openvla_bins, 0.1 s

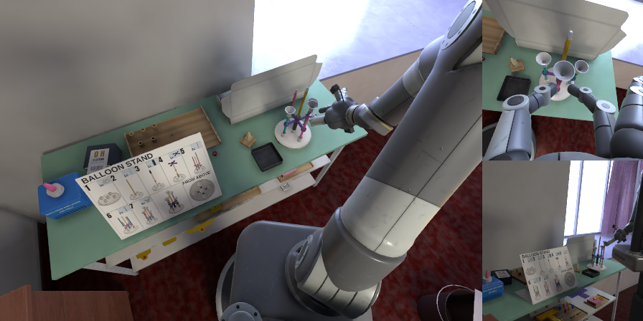R 293 -178 881, -28 -22 93, 86 -50 14, 18, tips 0 -22 176, 30 123 159, 0 19 178, -30 124 157. Camera 938, 0 -49 -87

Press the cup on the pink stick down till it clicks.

129 126 121 128 127 128 15 128 129 128 128 128 128 128 126 128 128 128 128
